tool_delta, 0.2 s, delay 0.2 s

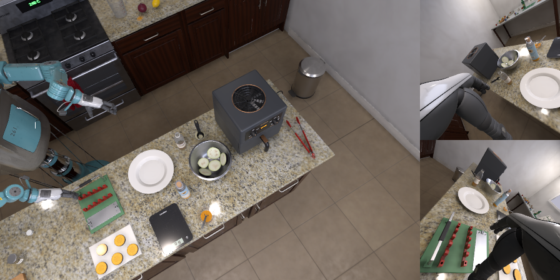R -811 1200 286, 0 100 1, 100 0 9, 96, tips 15 -12 123, 21 106 124, 4 106 125. L -606 1033 656, 0 100 0, -99 0 -12, 96, tips 15 12 123, 21 -106 124, 4 -106 125. Base. Camera 1418, -7 90 43, 100 8 0

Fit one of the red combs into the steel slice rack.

R473514509497505531500 L500500500 B500500500
